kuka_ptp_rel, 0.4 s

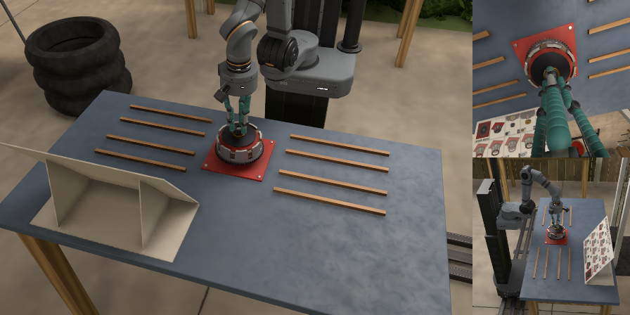R joints 16 -1 -2 130 -17 61 124, 437 -105 122, 1 -1 -100, -43 90 -1, 26. Torso joints 725. Base. Camera 1309 148 893, -68 -21 -70, -27 96 -2

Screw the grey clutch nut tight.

PTP_REL {A1 -5.42, A2 8.87, A3 0.43, A4 -0.34, A5 -0.35, A6 0.28, A7 35.90}
GRIP(14.9)
